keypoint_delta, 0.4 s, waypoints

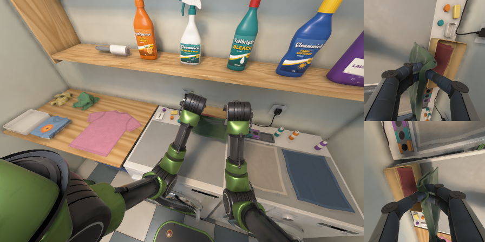R 246 519 487, 8 95 30, -33 31 -89, 0, tips 0 -6 141, 12 8 144, -12 8 144. L 83 519 532, 8 95 30, 19 -31 93, 1, tips 0 8 141, 12 -11 145, -12 -9 144. Base. Camera 757, 0 73 69, 100 0 0

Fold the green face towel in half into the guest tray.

R499500500500499500500499500t500522487i500480490m500481490 L499500500499501496500498505t500477486i500521489m500520490
